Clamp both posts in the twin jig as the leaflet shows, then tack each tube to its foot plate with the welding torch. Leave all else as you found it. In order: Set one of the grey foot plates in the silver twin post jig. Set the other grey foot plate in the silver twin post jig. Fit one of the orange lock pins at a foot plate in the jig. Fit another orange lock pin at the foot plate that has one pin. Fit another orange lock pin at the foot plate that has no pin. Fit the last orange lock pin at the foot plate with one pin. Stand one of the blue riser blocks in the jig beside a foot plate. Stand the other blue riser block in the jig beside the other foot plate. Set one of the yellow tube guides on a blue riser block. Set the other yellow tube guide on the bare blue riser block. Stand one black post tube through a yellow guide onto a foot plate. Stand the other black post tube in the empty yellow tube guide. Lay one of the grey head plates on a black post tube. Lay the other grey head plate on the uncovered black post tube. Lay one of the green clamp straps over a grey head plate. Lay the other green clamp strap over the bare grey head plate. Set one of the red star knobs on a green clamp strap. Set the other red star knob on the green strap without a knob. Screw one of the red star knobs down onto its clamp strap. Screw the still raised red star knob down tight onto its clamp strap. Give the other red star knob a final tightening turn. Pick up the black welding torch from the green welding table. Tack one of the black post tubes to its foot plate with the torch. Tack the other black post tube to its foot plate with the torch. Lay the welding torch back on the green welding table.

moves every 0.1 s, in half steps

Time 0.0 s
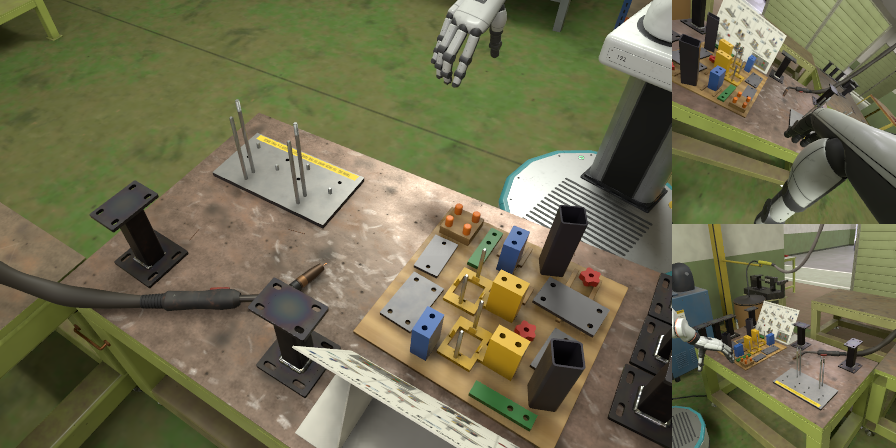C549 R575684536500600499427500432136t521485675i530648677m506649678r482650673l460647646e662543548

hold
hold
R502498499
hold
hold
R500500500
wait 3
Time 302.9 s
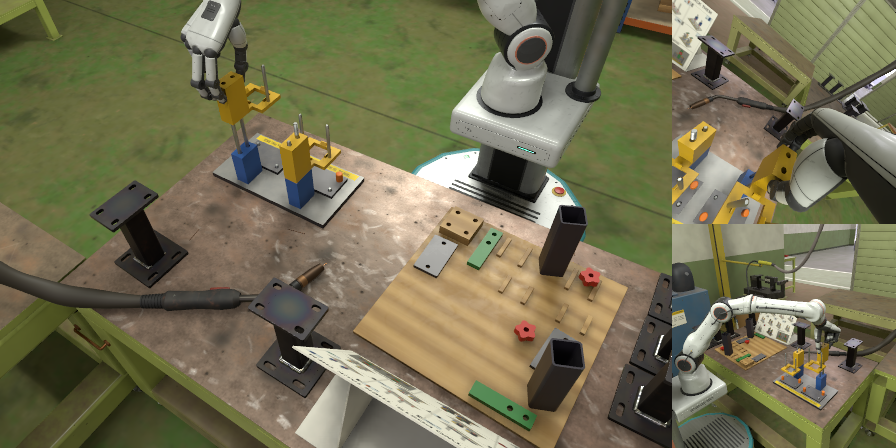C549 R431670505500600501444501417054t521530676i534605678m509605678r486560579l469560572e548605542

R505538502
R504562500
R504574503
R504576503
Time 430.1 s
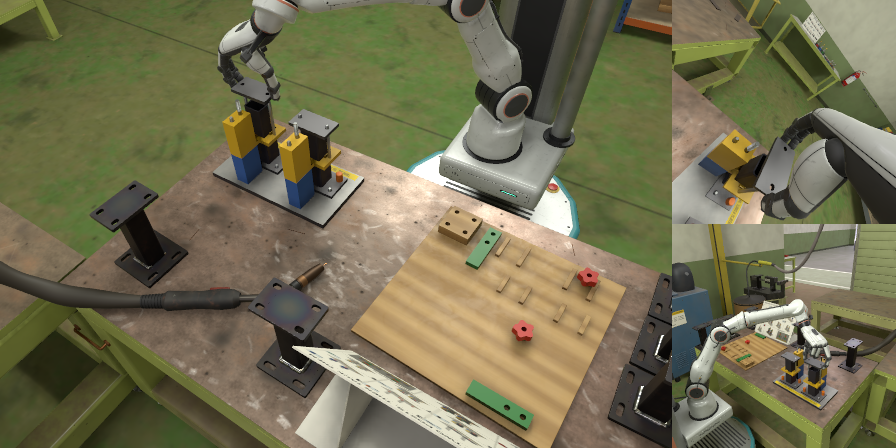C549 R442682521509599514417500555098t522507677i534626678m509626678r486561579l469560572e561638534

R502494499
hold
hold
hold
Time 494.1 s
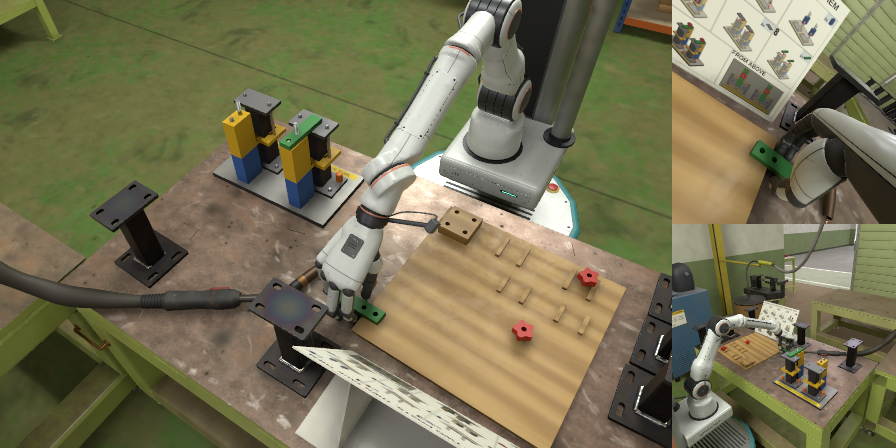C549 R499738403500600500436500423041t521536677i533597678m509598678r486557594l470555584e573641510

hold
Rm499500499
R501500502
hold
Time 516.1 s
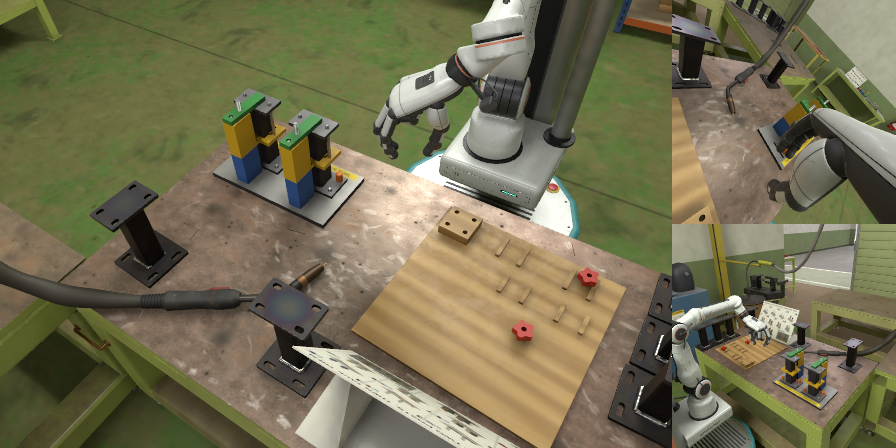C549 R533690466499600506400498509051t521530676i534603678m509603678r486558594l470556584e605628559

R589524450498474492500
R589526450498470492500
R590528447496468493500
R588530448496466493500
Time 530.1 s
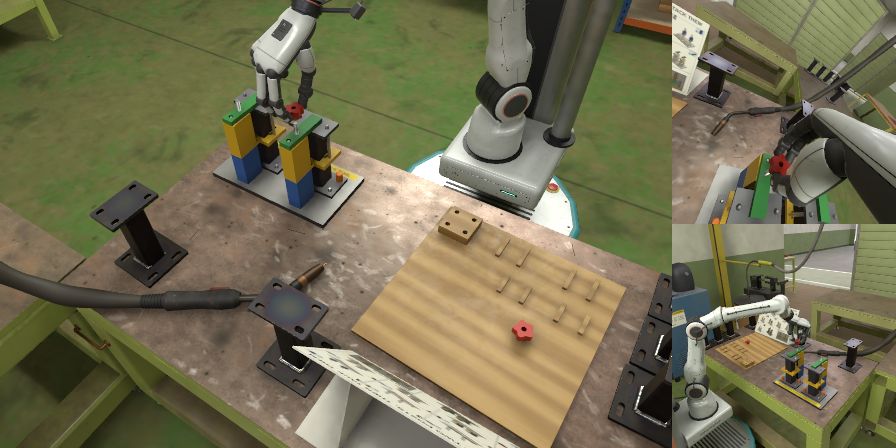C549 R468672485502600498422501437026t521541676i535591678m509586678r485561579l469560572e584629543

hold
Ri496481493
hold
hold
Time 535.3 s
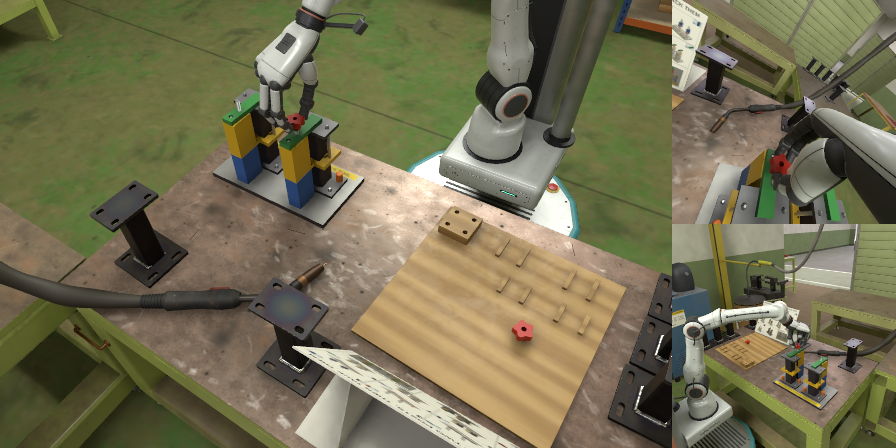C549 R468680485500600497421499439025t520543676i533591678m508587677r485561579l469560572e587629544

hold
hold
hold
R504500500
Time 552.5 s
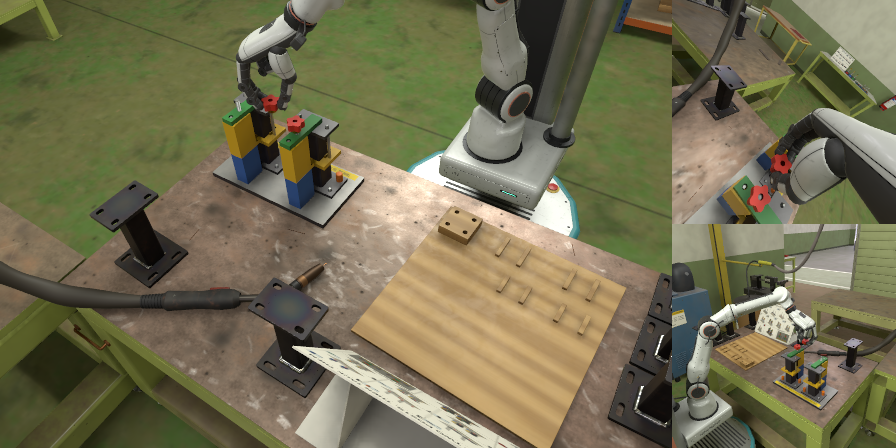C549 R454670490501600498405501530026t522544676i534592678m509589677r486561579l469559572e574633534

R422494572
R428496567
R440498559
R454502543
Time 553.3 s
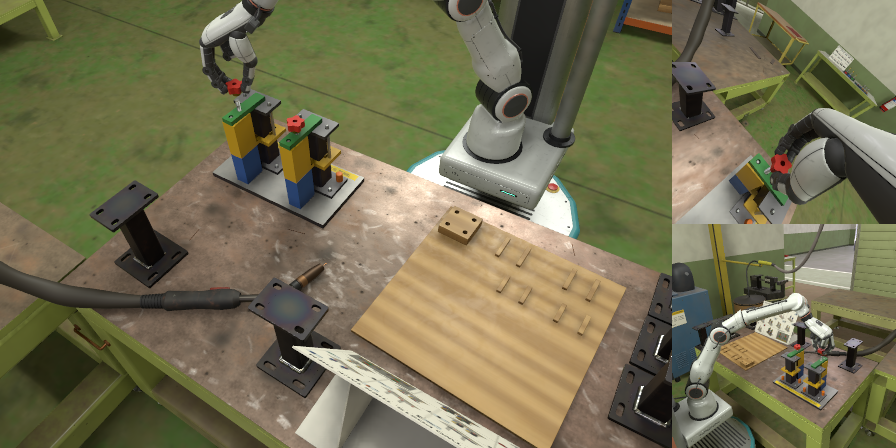C549 R434672508500600498405501530026t522544676i534592678m509589677r486561579l469559572e560638535

hold
hold
Rt505538485i496476492m499485494
hold
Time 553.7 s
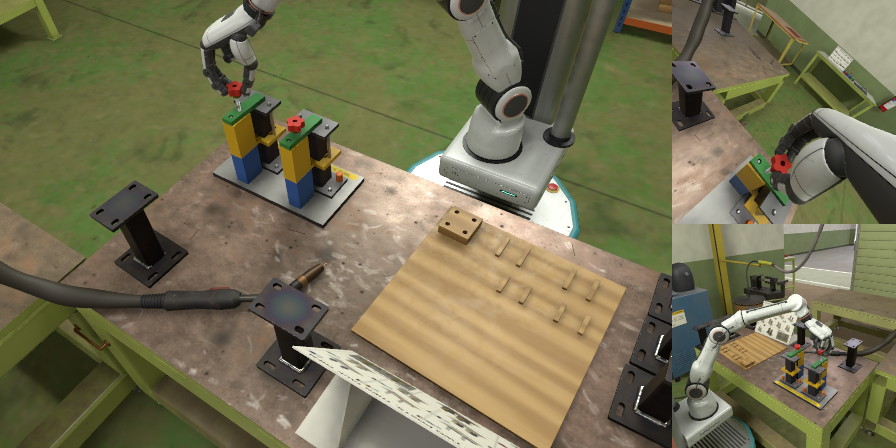C549 R434673508500600499405500530026t522544676i534592678m509589677r486561579l469559572e561638535

hold
R504496498
hold
hold
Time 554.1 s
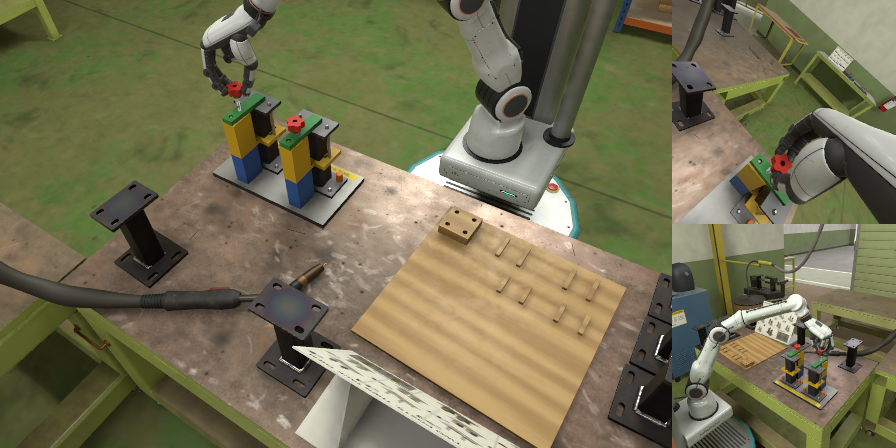C549 R434673508500600499405500530026t522544676i534592678m508589677r486561579l469559572e561638535

R503498501
hold
hold
hold
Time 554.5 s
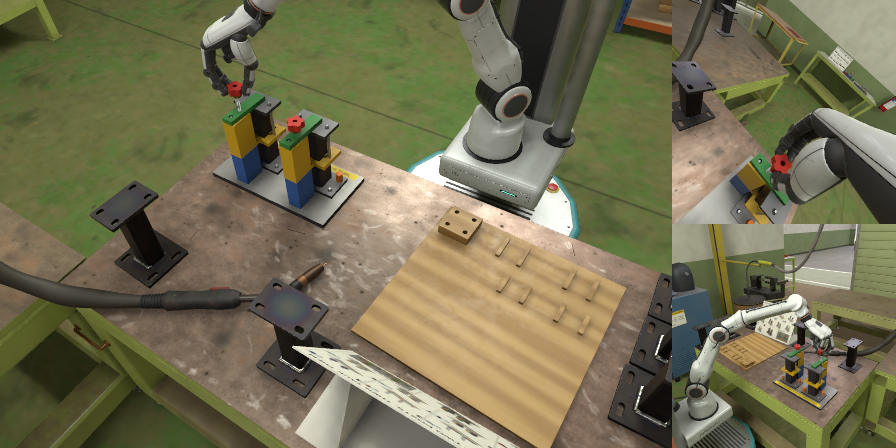C549 R434673508500600499405500530026t522544676i534592678m508589677r486561579l469559572e561638535

hold
hold
hold
hold
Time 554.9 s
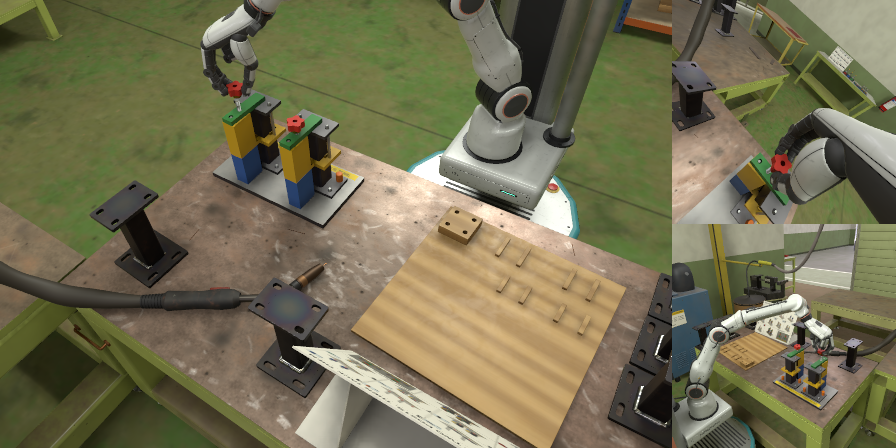C549 R434673508500600499405500530026t522544676i534592678m508589677r486561579l469559572e561638535

hold
hold
hold
hold
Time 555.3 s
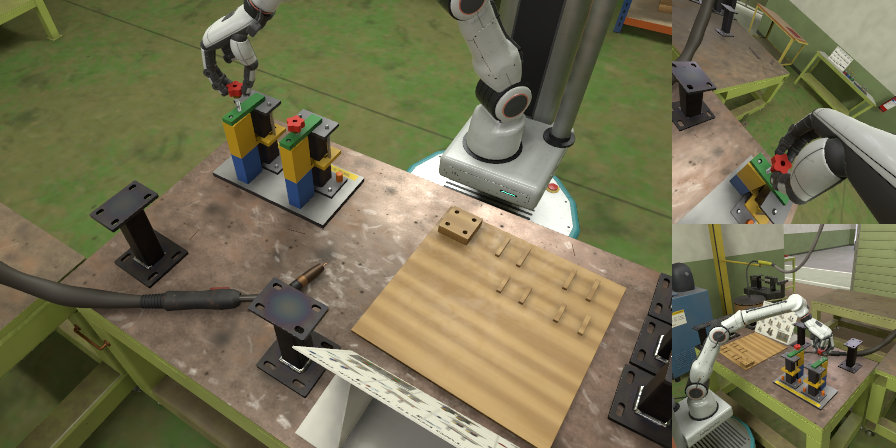C549 R434673508500600499405500530026t522544676i534592678m508589677r486561579l469559572e561638535

hold
hold
hold
hold
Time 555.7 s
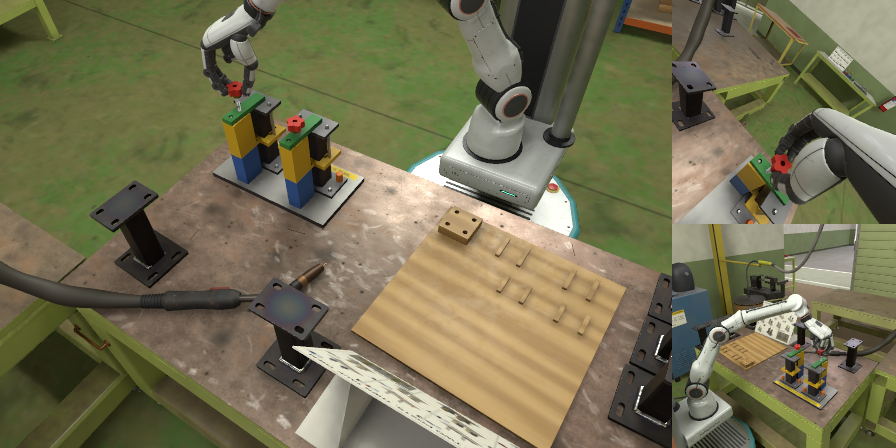C549 R434673508500600499405500530026t522544676i534592678m508589677r486561579l469559572e561638535

hold
hold
hold
hold
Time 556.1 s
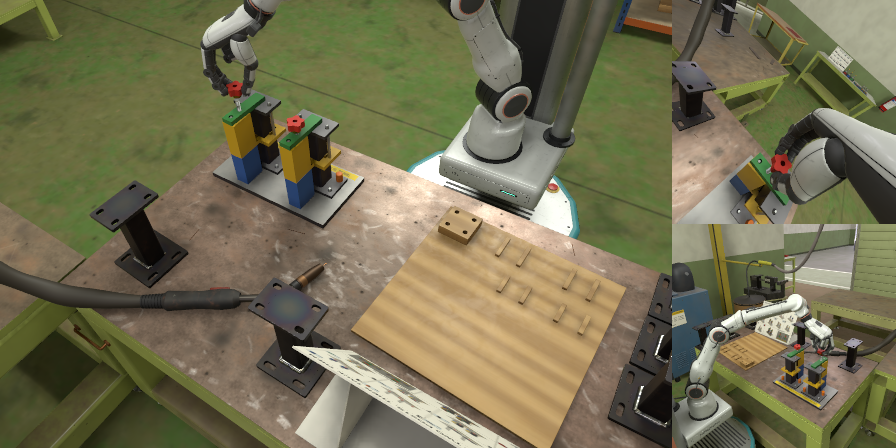C549 R434673508500600499405500530026t522544676i534592678m508589677r486561579l469559572e561638535

hold
hold
hold
R501502502498500501500
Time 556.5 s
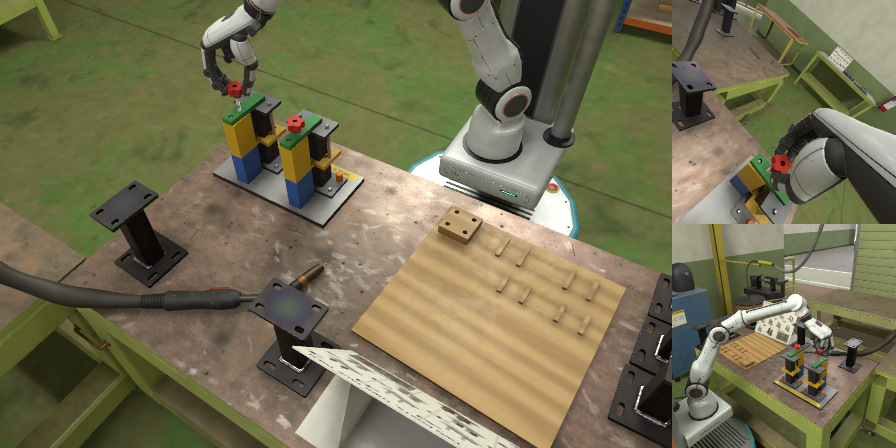C549 R434673508500600499405500530026t522544676i534592678m508589677r486561579l469559572e561638535

R500506504496500502500
R502506504t504538486i496475491m500486495
R503506501
R503506501
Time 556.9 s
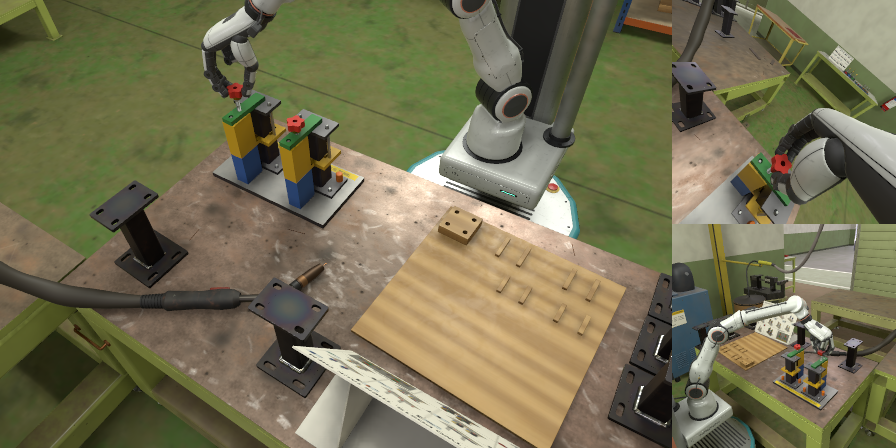C549 R434674508499600497405500530026t521544676i533592678m508590677r486561579l469559572e562637536

R503508501
R501506502
R501506502
Rt505535487i497477492m500486495
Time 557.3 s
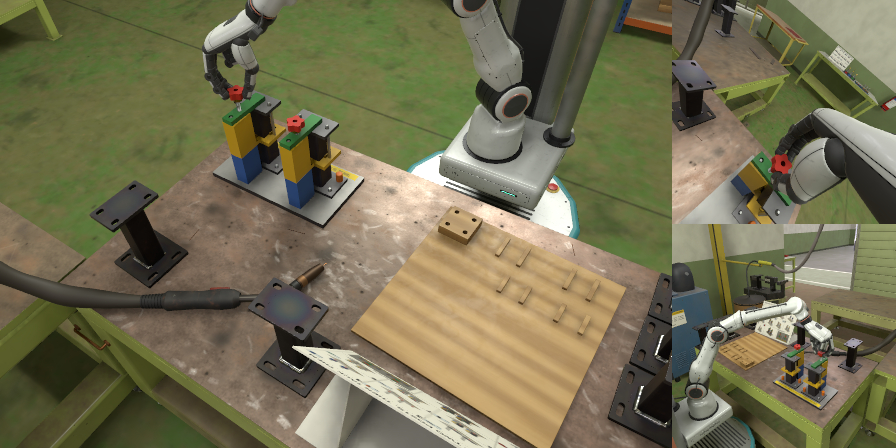C549 R434676508499600497405500530026t521544676i533592678m509590677r486561579l469559572e563637536

Rt505536486i497476491m500486494
Rt505538485i497475491m500485494
hold
R502504499
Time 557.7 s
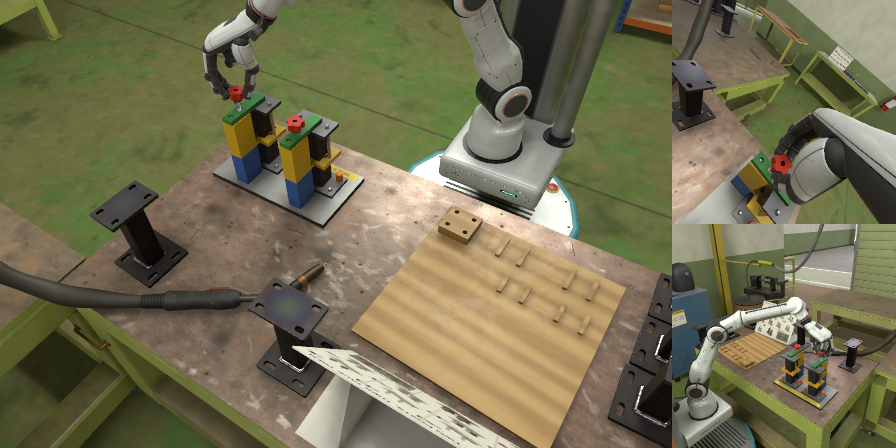C549 R434676508499600497405500530026t521543676i534591678m509590677r486561579l469559572e563637536

R501502497
R498500496
R501500497
R505500497
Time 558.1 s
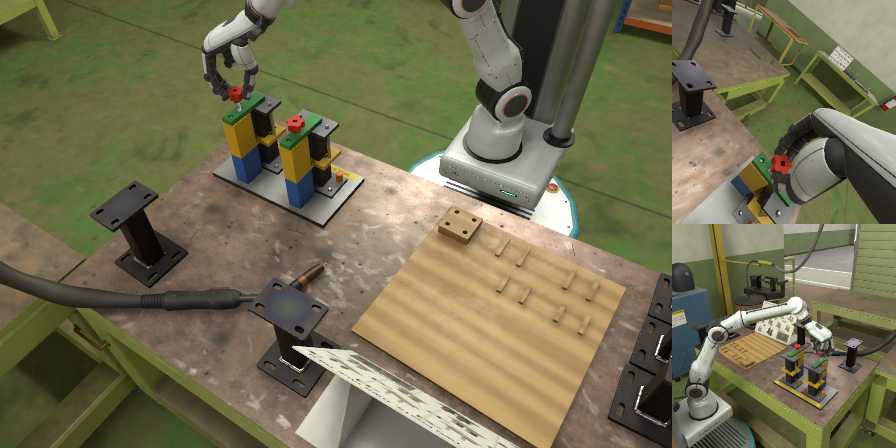C549 R434676508499600497405500530026t520544676i534591678m510590677r486561579l469559572e562637536

R506500499
R505500502t507538485
R505500506
R504502507
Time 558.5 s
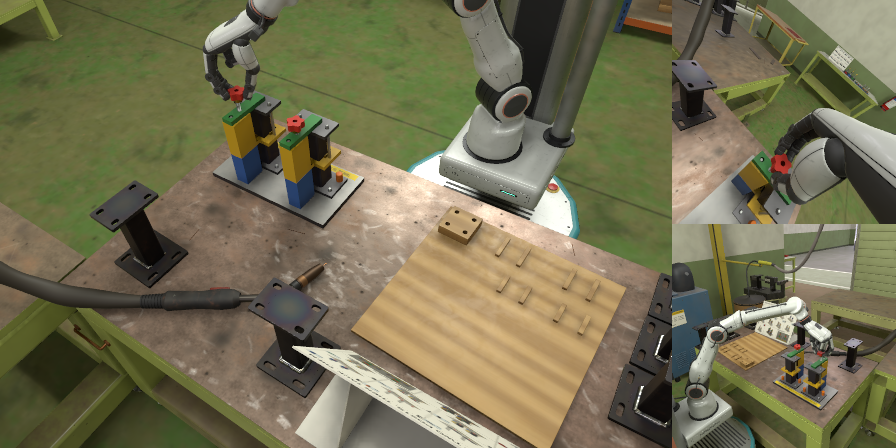C549 R434676508499600497405500530026t521543676i534592678m510590677r486561579l469559572e563637536

R499502507
R496502506
R495502503
R495502498
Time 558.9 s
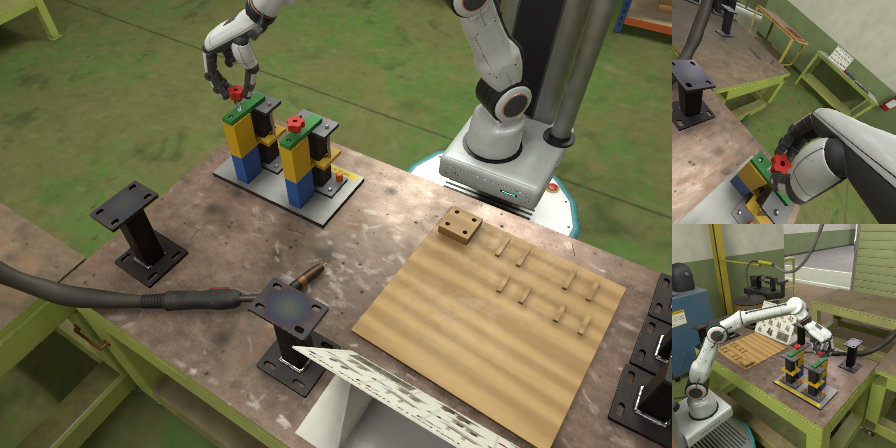C549 R434676509499600497405500530026t521543676i534592678m510589677r486561579l469559572e563637536

R497502495
R501498493
R506494495
R509496496
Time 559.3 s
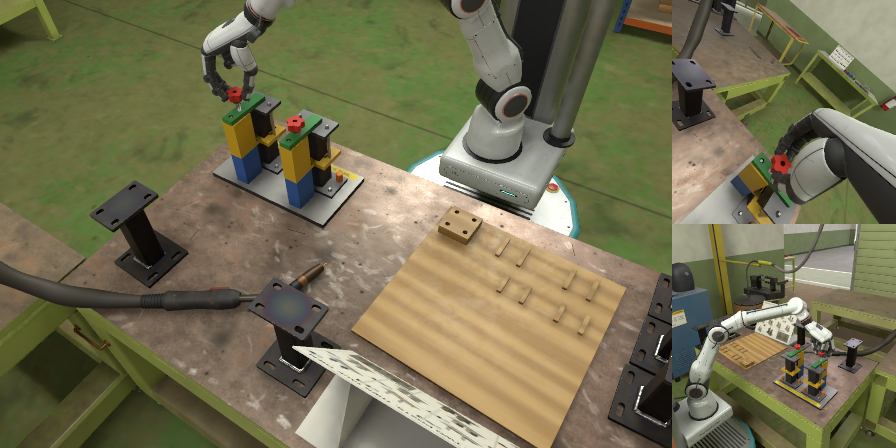C549 R433677508499600497405500530026t521544676i534592678m510590677r486561579l469559572e562637536

R512496497
R513496498
R510496502
R509496505t507536486i495474490
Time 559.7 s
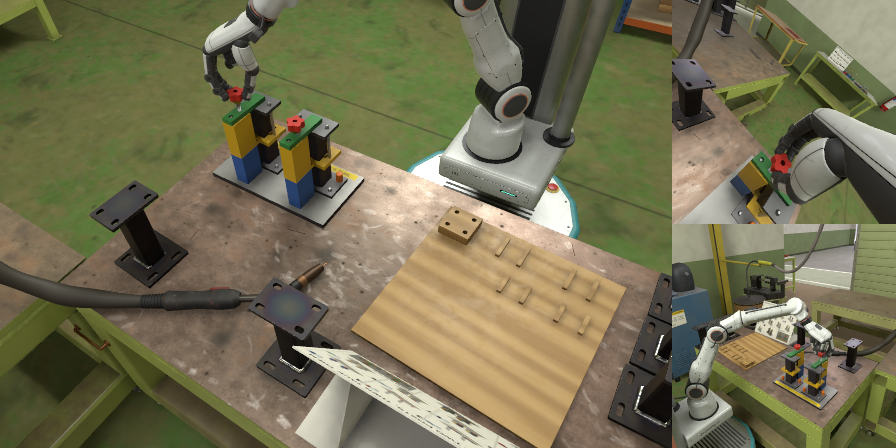C549 R434677508498600497405499530026t521545676i535593678m510591678r486561579l469559572e563637537

R505496502
R504498498
R504500498
R504502498
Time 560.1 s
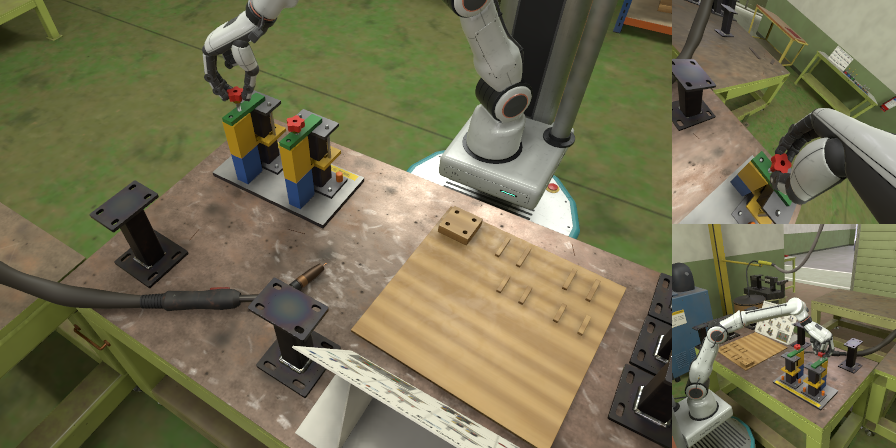C549 R434677508498600497405499530026t522544676i533593678m510590678r486561579l469559572e563637536

hold
R504502498
hold
hold
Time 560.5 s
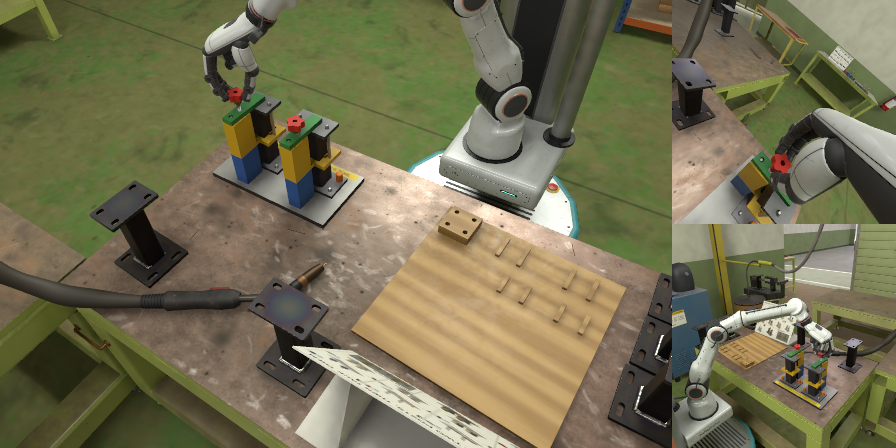C549 R434677508499600497405499530026t522544676i533593678m510590678r486561579l469559572e563637536

R504506500
R504514500
R504516498
R504512498
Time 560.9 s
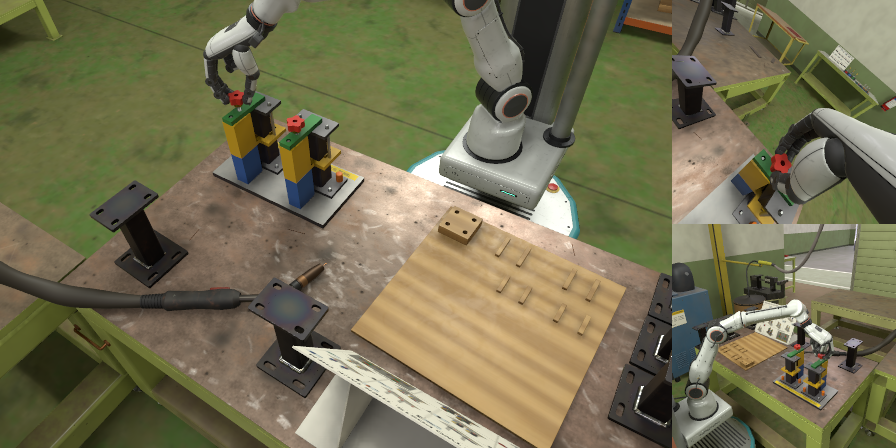C549 R434680508499600497405500530026t522544676i533593678m510590678r486561579l469559572e564637537

R504506500
hold
hold
Rt504528491i497480494m499488496
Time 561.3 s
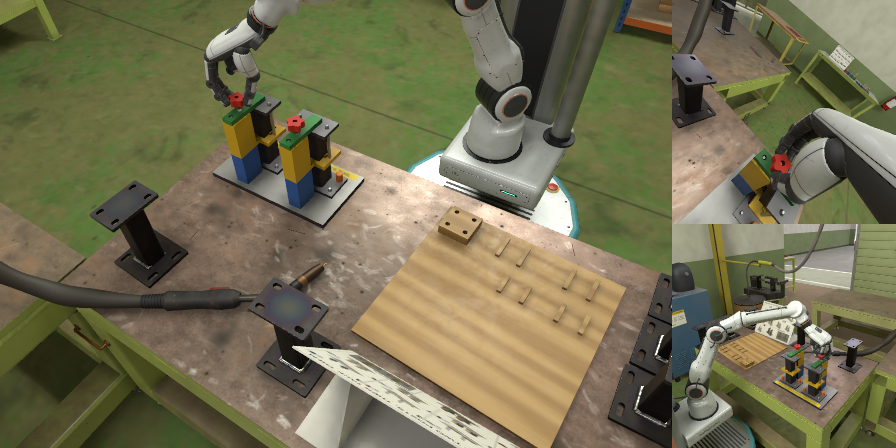C549 R434681508499600497405500530026t522544676i533593678m510590678r486561579l469559572e564636537

Rt501510498i499493499m500496499
Rt500499500i500501500m500501500
Rt500499500i500501500
Rt500498499i500501499m500501499
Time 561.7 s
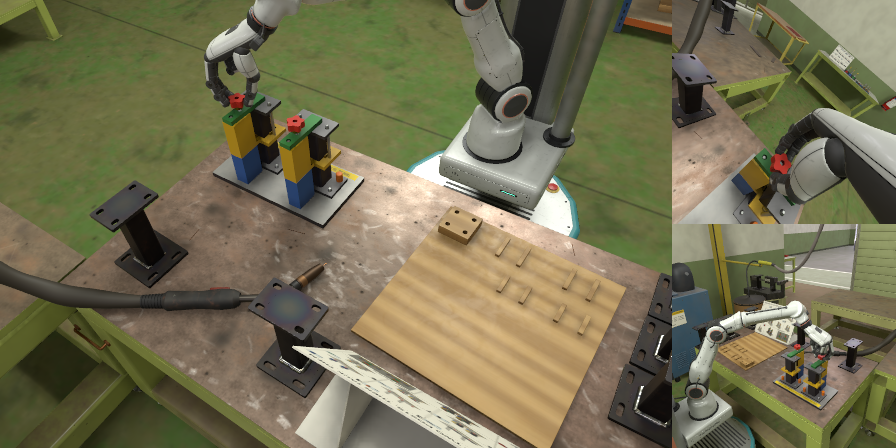C549 R434681508499600497405500530030t522542676i534596678m509592678r486561579l469559572e564636537

Rt500498500i500501500m500502500
R504496498t500494500i499504500m500505500r500499502l500499502
Ri499505500m500506500
Rm500505500r500497508l501497507
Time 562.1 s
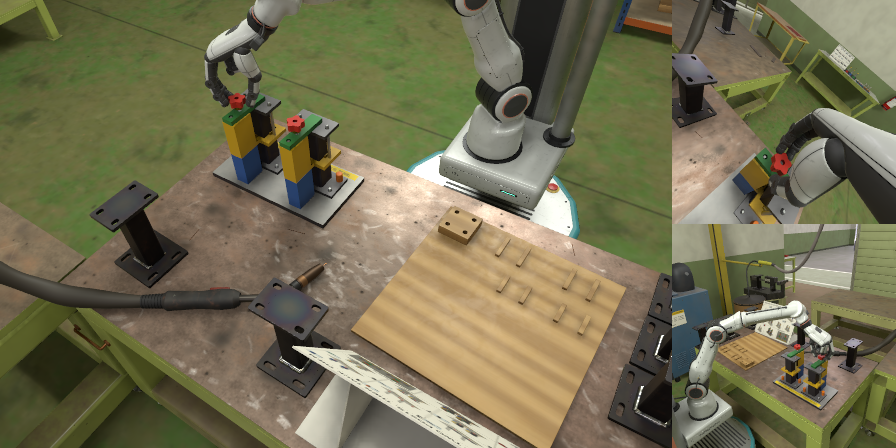C549 R434681508499600497405500530040t522537676i533600678m509597678r486560581l468558574e564636537

Rt499498500i500501500m500502500r500498505l501499504
Ri501497500m500499500r500496506l501498507
Rr500497505l501499506
hold
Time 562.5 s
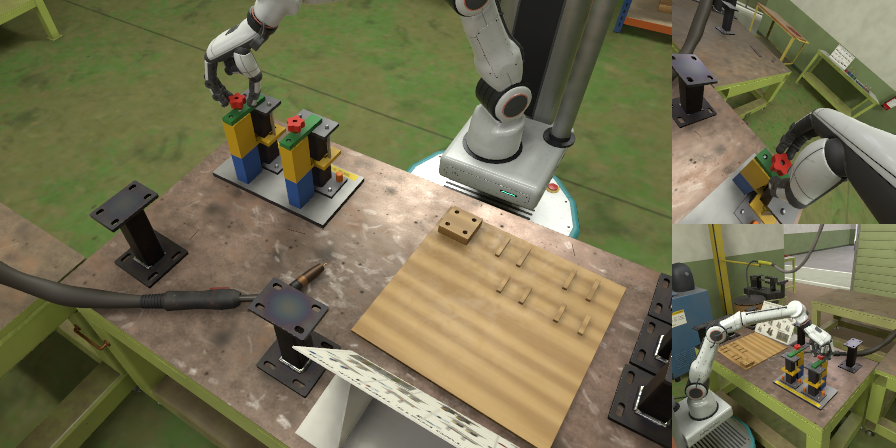C549 R434681508499600497405500530041t521535676i534599678m509598678r486556589l469556582e564636537

Ri500499500r500500503
Rr500501502
Rl500500501
Rr500501502
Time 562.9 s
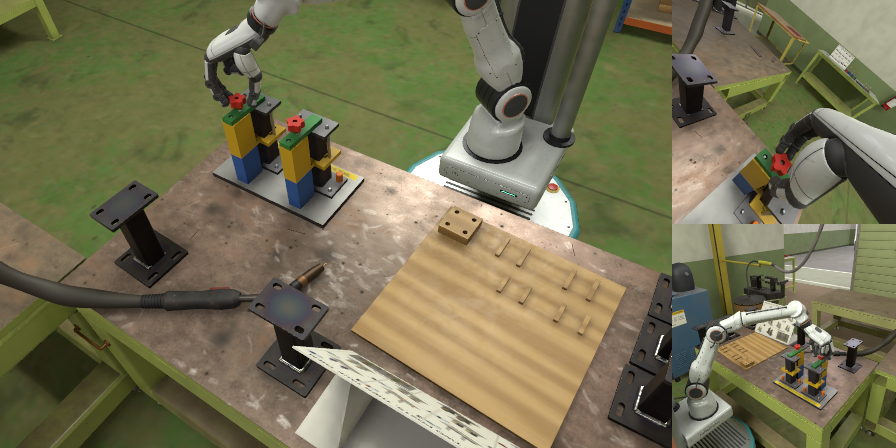C549 R434681508499600497405500530041t521535676i534598678m509598678r486556592l470556584e564636537

hold
Rr500501501l501500500
hold
hold
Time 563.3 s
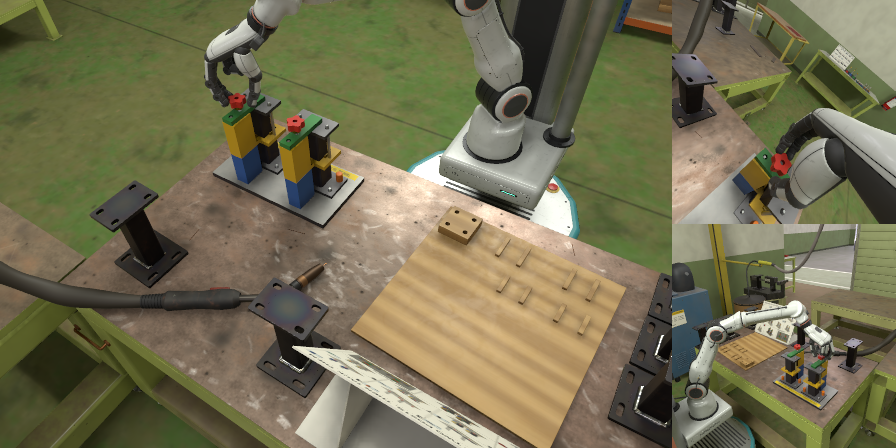C549 R434681508499600497405500530041t521535676i534598678m509598678r486557594l470556585e564636537

hold
hold
hold
hold
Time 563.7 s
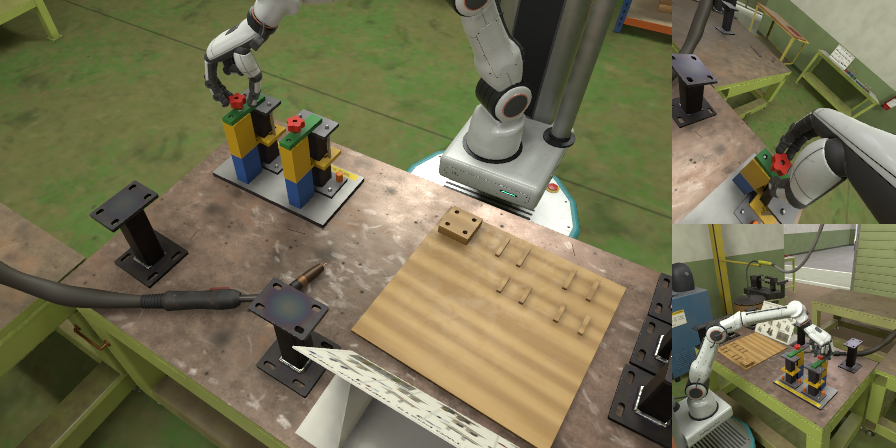C549 R434681508499600497405500530041t521535676i534598678m509598678r486557594l470556585e564636537

hold
hold
hold
hold
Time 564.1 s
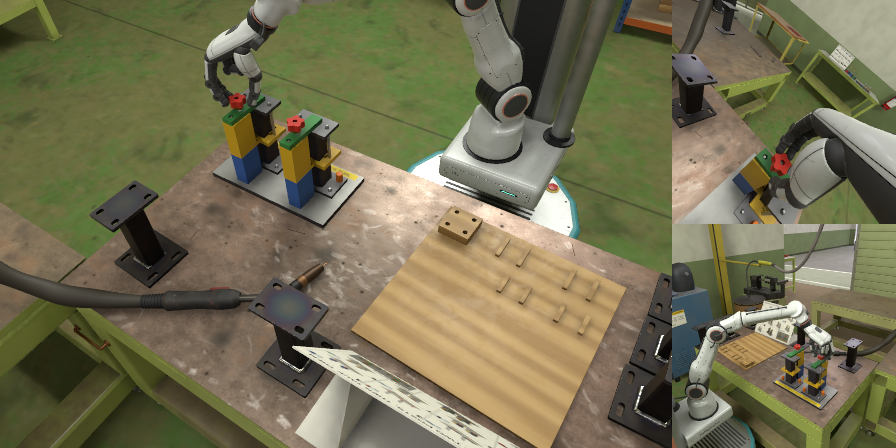C549 R434681508499600497405500530041t521535676i534598678m509598678r486557594l470556585e564636537

hold
hold
hold
hold
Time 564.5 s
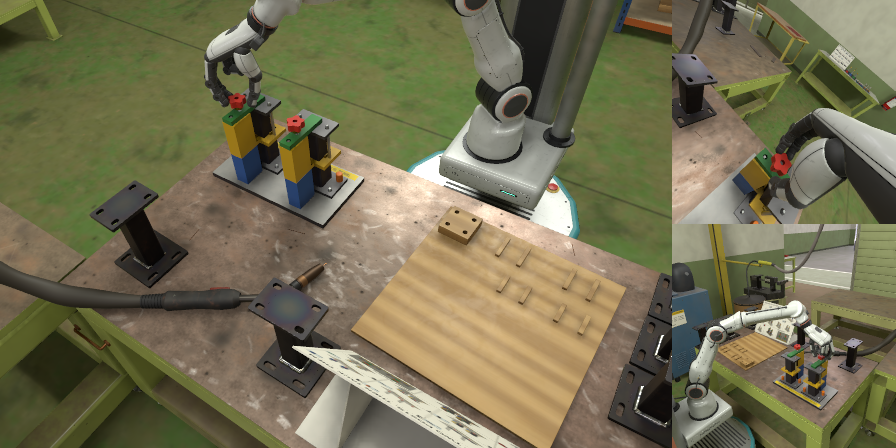C549 R434681508499600497405500530041t521535676i534598678m509598678r486557594l470556585e564636537

R503480501
R503462501500498500500
R510458497500494500500
R518468496500490500500
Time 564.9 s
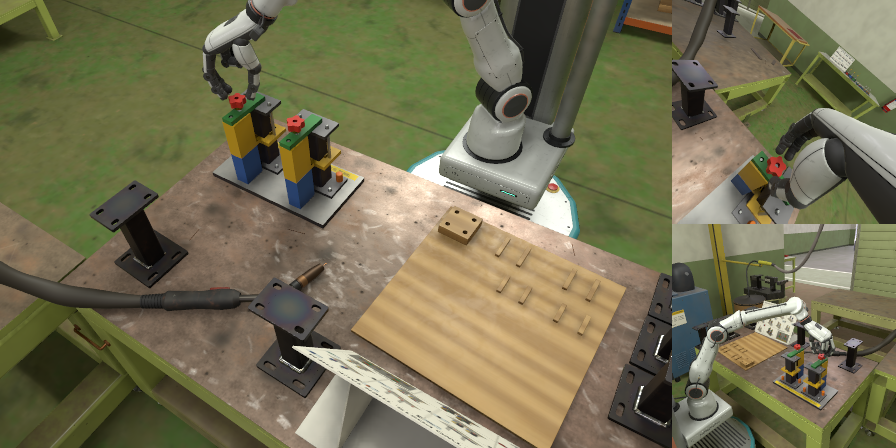C549 R435675508499600497404500528041t521535676i534598678m509598678r486557594l470556585e563637537

R533474490500484500500
R548476485501476497500
R559478480501470497500
R565482477501466497500
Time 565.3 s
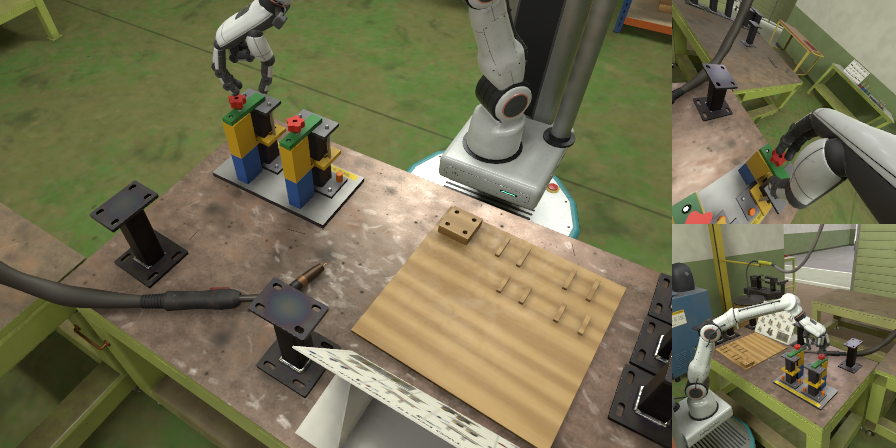C549 R444671505500600498401501512041t521535676i534598678m509598678r486557594l470556585e571633539

R567484478501464497500
R567486478501462497500
R565488479501462497500
R565490479501464497500
